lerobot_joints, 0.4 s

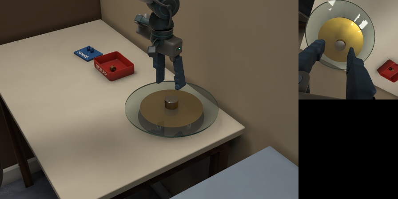R joints -5 51 78 0 51 -28, 688 63 139, -1 0 -100, -54 84 0, 62. Torso joints 266. Base. Camera 375 -898 777, 22 79 -58, 96 -28 -2
{"j1.pos": -5.4, "j2.pos": 51.3, "j3.pos": 77.5, "j4.pos": 0.2, "j5.pos": 51.2, "j6.pos": -27.7, "grip.pos": 69, "t1.pos": 265.7, "forward.pos": 0.0, "left.pos": 0.0, "turn_left.pos": 0.0}

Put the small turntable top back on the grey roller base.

{"j1.pos": -5.3, "j2.pos": 47.0, "j3.pos": 80.9, "j4.pos": 0.2, "j5.pos": 52.5, "j6.pos": -27.8, "grip.pos": 69, "t1.pos": 265.7, "forward.pos": 0.0, "left.pos": 0.0, "turn_left.pos": 0.0}
